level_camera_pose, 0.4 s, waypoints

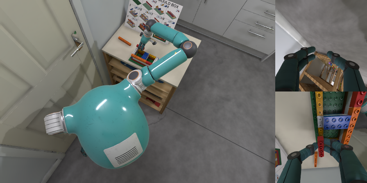R 52 978 803, -20 98 8, -49 -3 -87, 10, tips 0 -15 145, 12 13 146, -12 12 146. L -427 1594 76, 6 66 -75, 79 43 44, 30, tips 0 24 146, 12 -23 147, -12 -23 147. Base. Camera 1828, 2 91 40, 100 -2 0
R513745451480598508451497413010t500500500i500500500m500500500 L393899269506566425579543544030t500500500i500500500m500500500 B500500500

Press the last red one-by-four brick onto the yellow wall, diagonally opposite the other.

R513749450480598508451497413000t500516493i500487495m500487494 L393898269506566425579543544030t500500499
